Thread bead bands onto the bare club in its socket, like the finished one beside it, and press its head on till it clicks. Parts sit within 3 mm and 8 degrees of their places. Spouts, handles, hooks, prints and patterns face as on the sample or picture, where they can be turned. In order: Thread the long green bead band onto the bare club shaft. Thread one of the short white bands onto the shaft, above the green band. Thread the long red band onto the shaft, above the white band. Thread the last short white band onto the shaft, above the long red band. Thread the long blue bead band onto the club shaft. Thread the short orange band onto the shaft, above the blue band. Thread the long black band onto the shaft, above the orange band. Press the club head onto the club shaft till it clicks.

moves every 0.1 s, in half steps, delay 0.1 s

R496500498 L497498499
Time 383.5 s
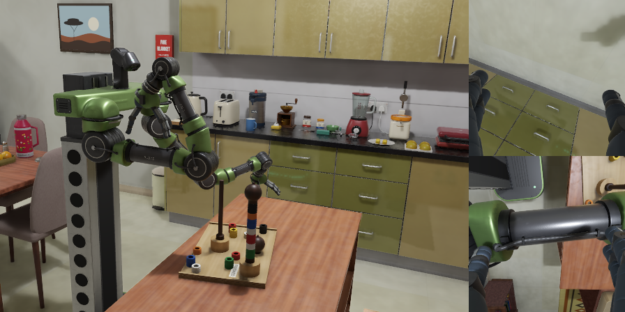C515 R429580615499600500597501474126t500425646i512574647m488574647e476603603 L552706817541588525411533530126t500575645i512426647m488426647e468666761

R496498498 L497494499
R496490498e500494500 L497488499e503488501
R497478499e500482500 L499476498e503478501
R497466499e500468500 L499464498e502464499
R497454499e500458500 L499450498e502452499
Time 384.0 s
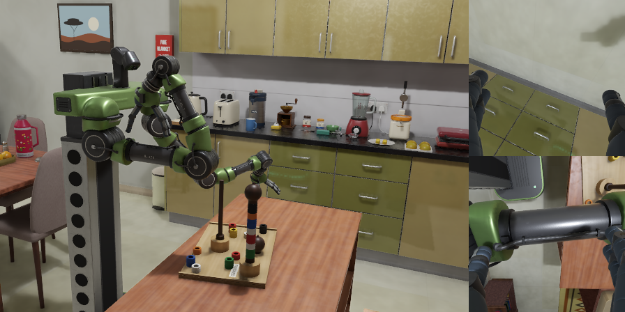C515 R429578615499600500597501474126t500425646i512574647m488574647e476602603 L552705817541588525411533530126t500575645i512426647m488426647e468665761

R496442498e500446500 L497438499e503444501
R496432498e500436500 L497430499e503440501
R496432498e500434500 L497430499e503440501
R496434498e500438500 L497432499e503440501
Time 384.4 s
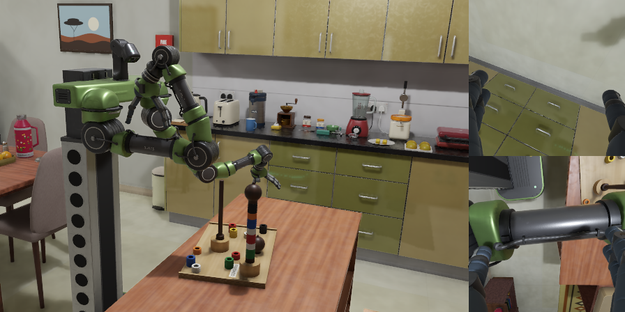C515 R429569615499600500597501475126t500425646i512574647m488574647e476594603 L552696817541588525411533530126t500575645i512426647m488426647e468658761

R497438499e500442500 L499436498e503440501
R499442498e500446500 L499440498e502440499
R497442499e500446500 L499440498e502440499
R496444498e500448500 L497442499e502440499
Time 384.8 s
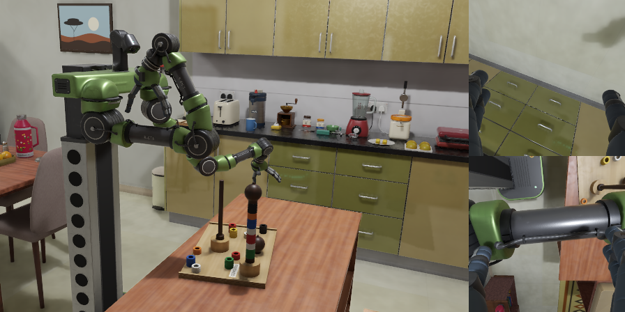C515 R429560616499600500597501474126t500425646i512574647m488574647e477584603 L552686817541588525411533530126t500575645i512426647m488426647e469649761

R496442498e500446500 L497440499e502440499
R496444498e500448500 L497440499e502440499
R496442498e500444500 L497438499e502440499
R496442498e500446500 L497440499e502440499
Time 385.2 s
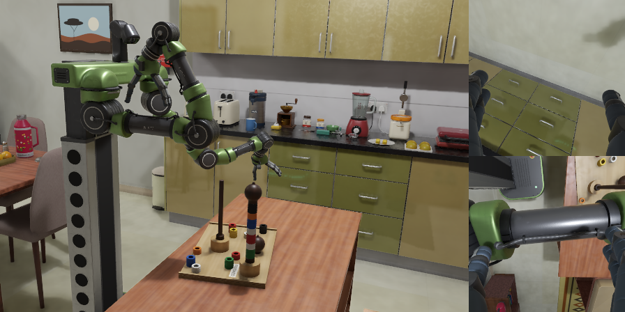C515 R429551616499600500597501475126t500425646i512574647m488574647e477576603 L552678817541588525411533530126t500575645i512426647m488426647e469640761

R496440498e500444500 L499438498e502440499
R496442498e500446500 L499440498e502440499
R496442498e500446500 L498440497e502440499
R496442498e500446500 L496440498e502440499
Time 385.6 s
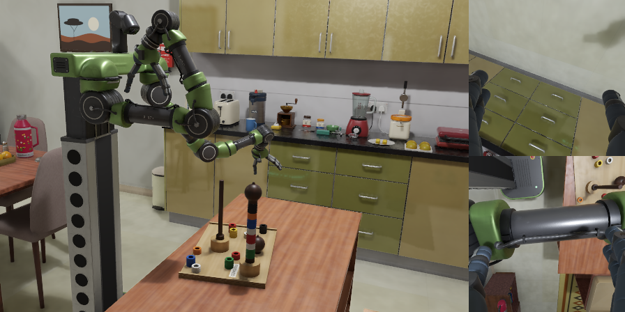C515 R429542615499600500597501475126t500425646i512574647m488574647e477567603 L552669817541588525411533530126t500575645i512426647m488426647e469631761

R496442498e500446500 L496440498e502440499
R496442498e500446500 L497438499e502440499
R497442499e500446500 L497440499e503440501
R497442499e500446500 L497438499e503440501
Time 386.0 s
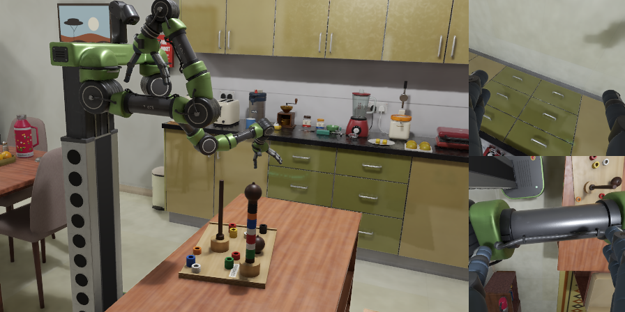C515 R429533615499600500597501475126t500425646i512574647m488574647e476558602 L552660817541588525411533530126t500575645i512426647m488426647e468622761

R497442499e500448500 L497440499e503440501
R496444498e500448500 L497442499e502440499
R496448498e500454500 L499446498e502440499
R496458498e497462499 L499456498e502444499
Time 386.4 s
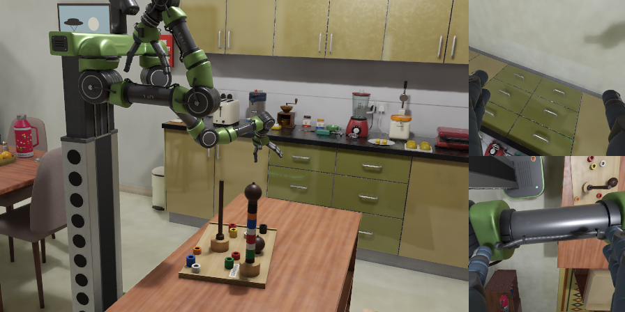C515 R429525616499600500597501474126t500425646i512574647m488574647e477549603 L552651817541588525411533530126t500575645i512426647m488426647e468613761

R496470498 L498468497e502458499
hold
L496490498
hold
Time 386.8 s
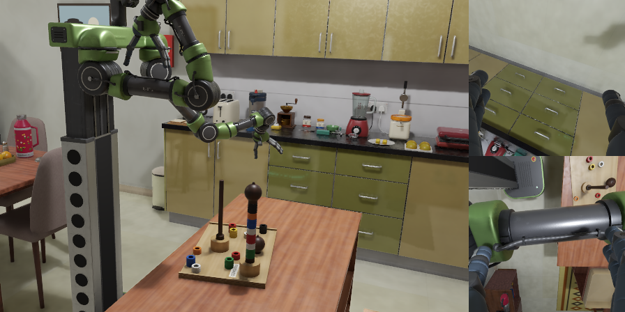C515 R429520616499600500597501474126t500425646i512574647m488574647e476544603 L552647817541588525411533530126t500575645i512426647m488426647e468606761

hold
R501502497506506501500t500505500i500495500m500495500 L496496491500502500500t500495500i500505500m500505500
R504508500512512504500t500512500i500488500m500488500 L497498481501506502500t500488500i500512500m500512500
R513518499522522508500t500511500i500489500m500489500 L496502457504512502500t500488500i500512500m500512500
R519526497531532511500t500511499i500490499m500490499 L496506436505518504500t500489500i500511500m500511500
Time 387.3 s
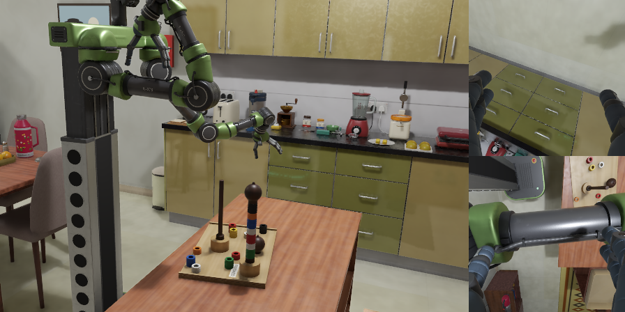C515 R429520616499600502596502473119t500431646i512567647m488567647e476545601 L552647817541588524411533531120t500569646i512432647m488432647e468607760

R527530494536538512500t500511499i500490499m500490499 L496510412506524506500t500489500i500511500m500511500
R532532491541542512500t500511500i500489500m500489500 L494510399506528506500t500489500i500511500m500511500
R537530488541544509500t500512500i500488500m500488500 L491512391507530507500t500489500i500511500m500511500
R541530486541546509500t500513500i500487500m500487500 L490512389507530507500t500489500i500511500m500511500
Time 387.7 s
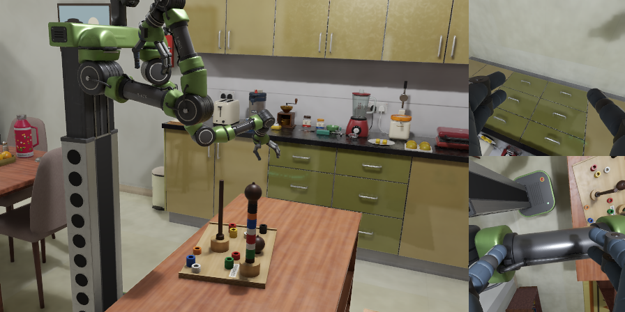C515 R432524616495598517591512459094t500444645i512555646m488555646e470555589 L552648807541588523413530539094t500556646i512445647m488445647e465611754

R542528480540548507500t500512500i500488500m500488500 L490512389506530506500t500489500i500511500m500511500
R546528475541548504500t500512500i500488500m500488500 L489512391506532506500t500489500i500511500m500511500
R547528470540548503500t500512500i500488500m500488500 L489514391506532506500t500489500i500512500m500512500
R549528466540548503500t500511500i500488500m500488500 L488512389506532506500t500488500i500512500m500512500
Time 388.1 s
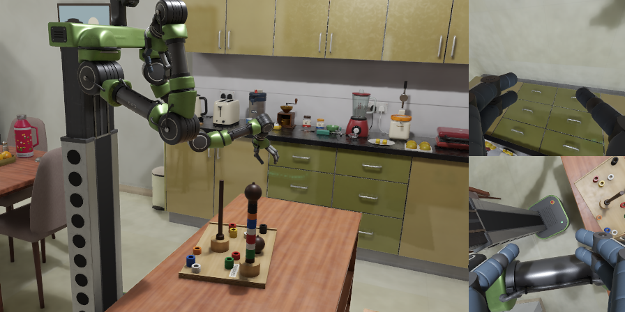C515 R439528614497592539578527443065t500459645i512541647m488541647e459569578 L551650791541589519420526554067t500543646i512458647m488458647e460616746

R550530460540548503500t500506499i500495499m500495499 L488512389508532505500t500497499i500502499m500502499
R552530455539548501500t500503500i500498500m500498500 L486510390505532504500t500489497i500509498m500509498
R553532449539548501500t500505499i500496499m500496499 L486510390505532504500t500497499i500503499m500503499
R553532446539548501500t500512497i500491498m500491498 L484510391505532504500t500489498i500509499m500509499
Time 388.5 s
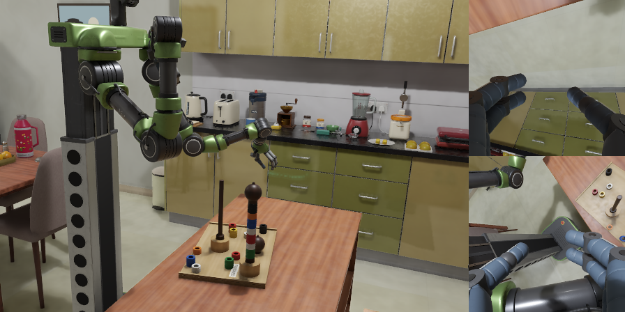C515 R447533610507582557561542433042t500470645i512529646m488529646e446581571 L550652773542589516429521568047t500532645i512468646m488468646e455619739

R553536442538550499500t500502500i500499500m500499500 L484510391505534504500t500501501i500501501m500501501
R552536437538550499500t500496501i500501501m500501501 L484510391505534504500t500496500i500503500m500503500
R552540433538550499500t500494502 L484508391505534504500t500504502i500498501m500498501
R553542430538550499500 L482508390505532504500t500503501
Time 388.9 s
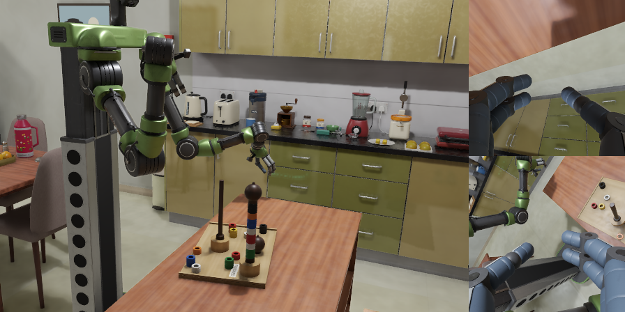C515 R457538600525567570541558430034t500475645i512526646m488526646e433593569 L547654754542590510443517581034t500525644i512474646m488474646e449622734

R555546426538550499500 L482508390504534502500
R554550425537550498500 L482508390504534502500
R554554422538550497500 L481508393504534502500
R554558422538550497500 L480508392504534502500
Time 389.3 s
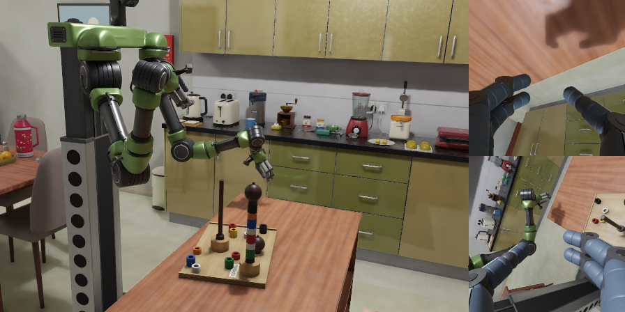C515 R467545589544553573523572435038t500472646i512527646m488527646e422603572 L545656737542591505458514590038t500528645i512473647m488473647e445623729

R556562421538550497500 L480506392504534502500
R556566421537550498500 L480506392504534502500
R556572421537550498500 L478506393504534502500
R557576423537550498500 L476506394504534502500
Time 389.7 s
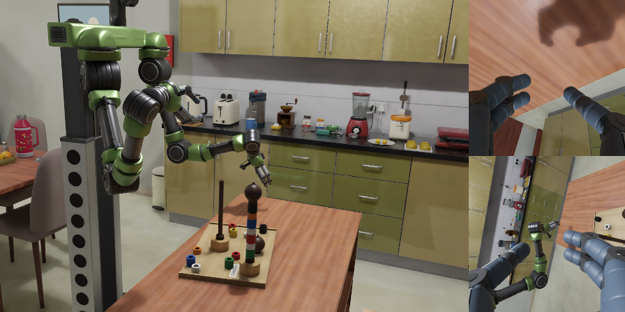C515 R475553578561539570510583445038t500472646i512527646m488527646e413611579 L542657722541591501473511595038t500528645i512473647m488473647e442624726

R558580424536550496500 L476508394504534502500
R562584426536550496500 L476506394504534502500
R563590431536552496500 L474506393503534501500
R564594433536552496500 L474506393503534501500
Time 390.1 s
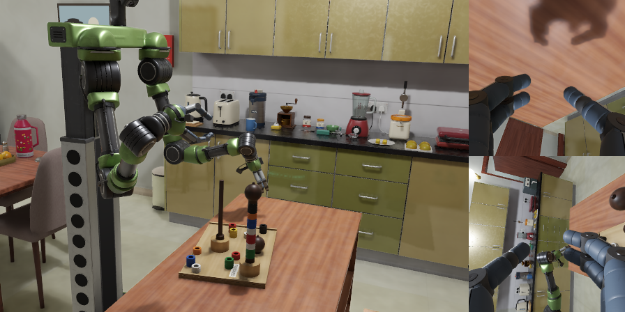C515 R485565564579524556498593463038t500472646i512527646m488527646e407618588 L539658704540592496492508599038t500528645i512473647m488473647e440624722

R562598438535552499500 L472506394503534501500
R562598441533554500500 L472506394503534501500
R561600446533554503500 L471506393504534500500
R560602449533554503500 L469506394504534500500
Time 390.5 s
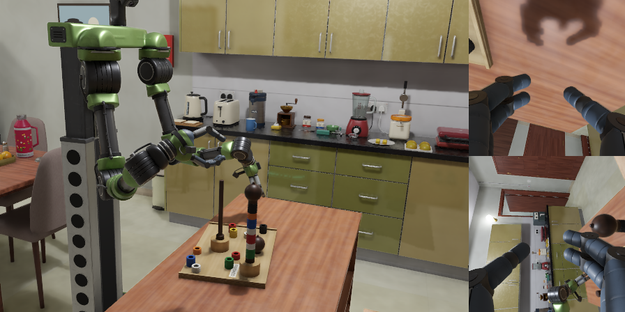C515 R496580553592513536492598483038t500472646i512527646m488527646e402623598 L535659687538592491510506599038t500528645i512473647m488473647e439624718

R556604454531554504500 L468506395504534500500
R552604459530554507500 L468506395504534500500
R545604463530554509500 L466504396503534498500
R539602465530554514500 L466504396503534498500
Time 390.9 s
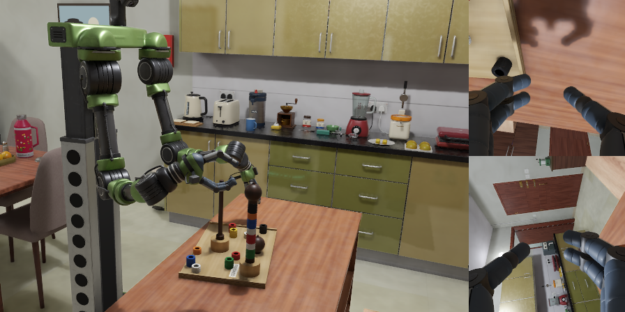C515 R505596545599511511489599503038t500472646i512527646m488527646e399626608 L530660670536592487527503596038t500528645i512473647m488473647e438623714

R531602470530554516500 L466502403503532498500
R523602473530552521500 L468504414502528499500
R516604480531550523500 L473502432502522499500
R511602484532548527500 L480500451500516500500
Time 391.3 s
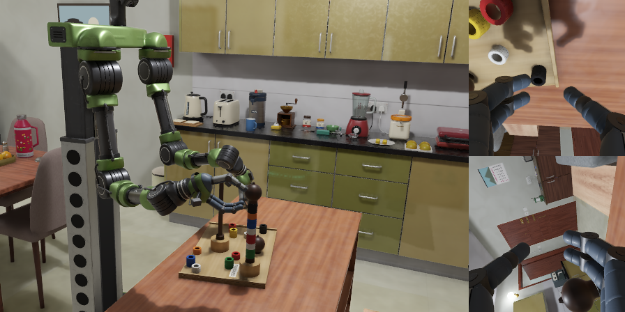C515 R511612538597519486485596522038t500472646i512527646m488527646e396627614 L525661655535592483543501590038t500528645i512473647m488473647e438622709

R505604492534544530500
R499602498535540532500
R494588506530532528500 L496500498499502498500
R493560507522522519500
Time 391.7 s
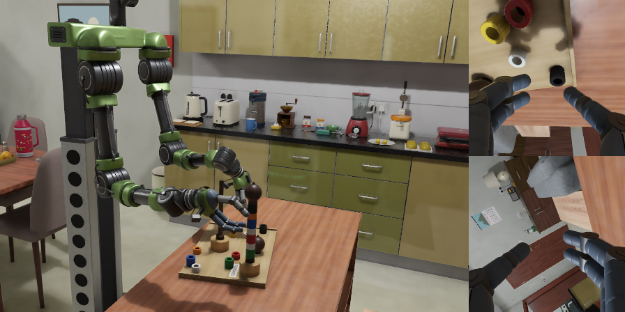C515 R512628536588536469479588543038t500472646i512527646m488527646e395628618 L523661648534592481549500587038t500528645i512473647m488473647e438622707

R494530506512512511500
hold
hold
L499498503
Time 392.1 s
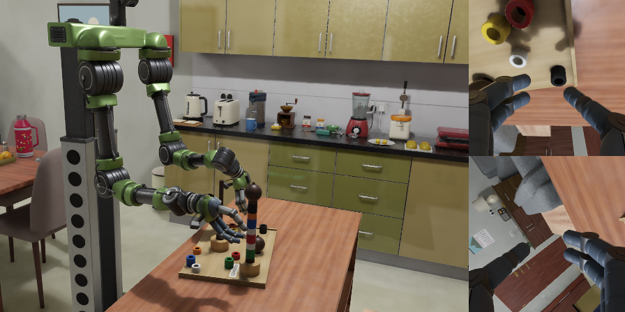C515 R511636536581547465476581553038t500472646i512527646m488527646e394628620 L523661648534592480549500587038t500528645i512473647m488473647e437622707

R498498501
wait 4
L498498504
hold
hold
hold
R494504499502504503500
R491512494503510508500
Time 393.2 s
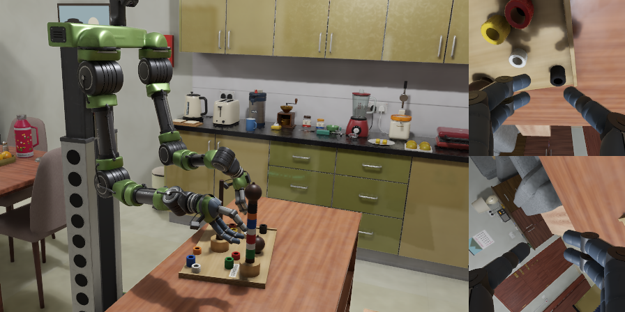C515 R511636536581547464476581553038t500472646i512527646m488527646e394628619 L523661648534592480549500587038t500528645i512473647m488473647e437622707

R484526489510518515500
R478540488514524522500
R473552496522528526500
R473560506528528529500
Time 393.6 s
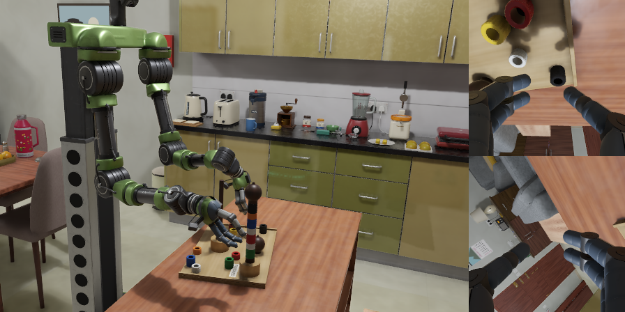C515 R509640534575553461475578558038t500472646i512527646m488527646e395628620 L523661648534592480549500587038t500528645i512473647m488473647e437622707

R474566522536524529500
R476568537540520529500
R482568552543514527500
R486564566547510524500
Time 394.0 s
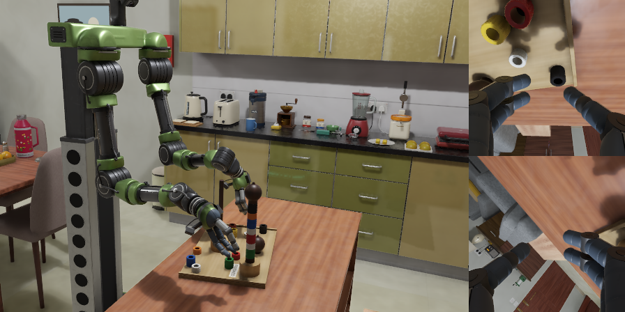C515 R505650536561570462474563573038t500472646i512527646m488527646e396628620 L523661648534592480549500587038t500528645i512473647m488473647e437622707

R489560579549504523500
R491556589549500523500
R493552600547494522500
R495546606547490522500
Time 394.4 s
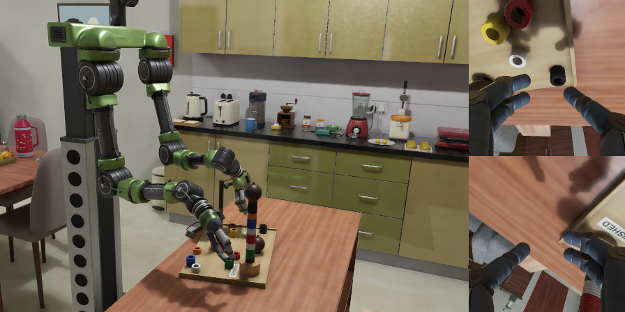C515 R503660547550584479471540587038t500472646i512527646m488527646e397628620 L523661648534592480549500587038t500528645i512473647m488473647e437622707

R495538610546486520500
R494530609545484518500
R496520593539486515500
R496514572529488512500
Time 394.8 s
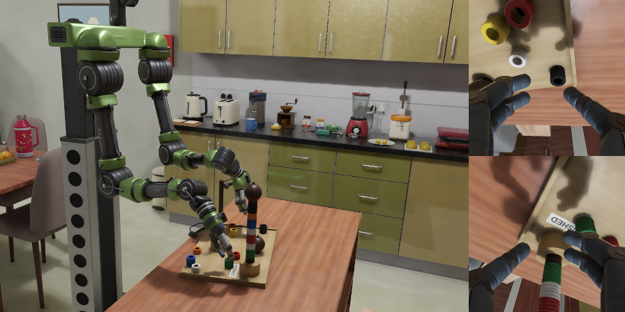C515 R502667563541591503463514592038t500472646i512527646m488527646e398628620 L523661648534592480549500587038t500528645i512473647m488473647e437622707

R498506544
R496502524
hold
hold
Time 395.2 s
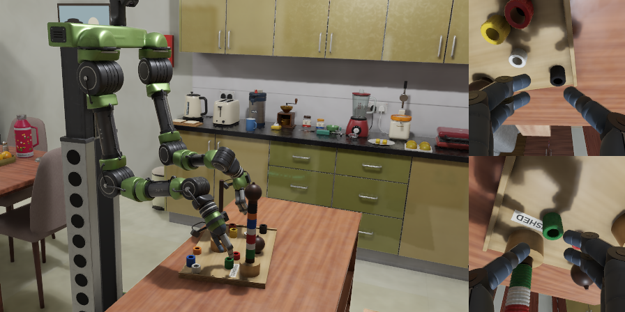C515 R502669572535592516458501591038t500472646i512527646m488527646e398628620 L523661648534592480549500587038t500528645i512473647m488473647e437622707

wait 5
R497496502
hold
hold
hold
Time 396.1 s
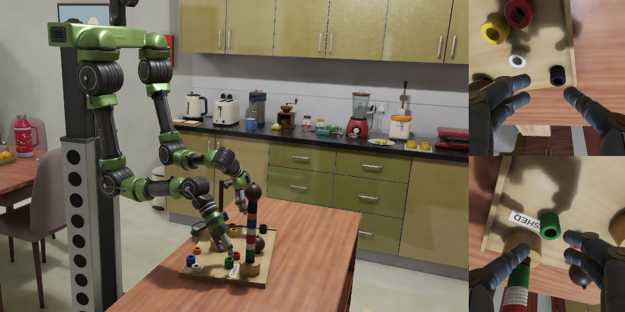C515 R501669573535592516457500591038t500472646i512527646m488527646e398628620 L523661648534592480549500587038t500528645i512473647m488473647e437622707

hold
R500508504
R504520507
R507538510
R510548512
R509548511
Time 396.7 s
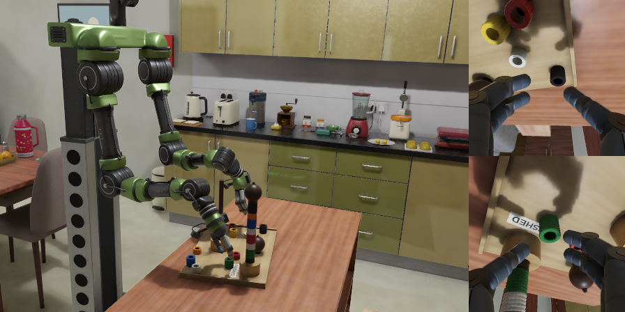C515 R502672573535592516457500591038t500472646i512527646m488527646e398628620 L523661648534592480549500587038t500528645i512473647m488473647e437622707

R505542508t500504500i500496500m500496500
R500528504t500505500i500490500m500490500
R499516503t500505500i500495500m500495500
Rt500505500i500495500m500495500
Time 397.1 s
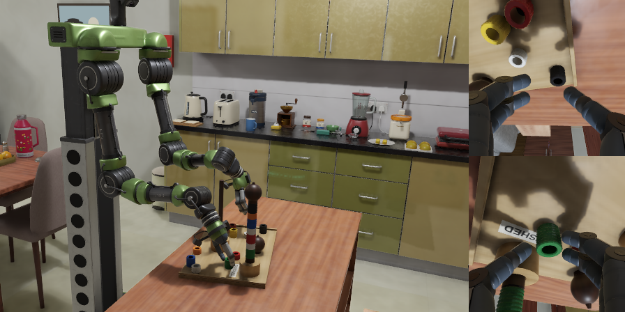C515 R503679575535592517457500590031t500475646i512523646m488523646e399628620 L523661648534592480549500587038t500528645i512473647m488473647e437622707

Rt500505500i500497500m500497500
Rt500502499i500498499m500498499
R498496501t500505498i500496499m500496499
R498484504500498500500t500508497i500494498m500494498
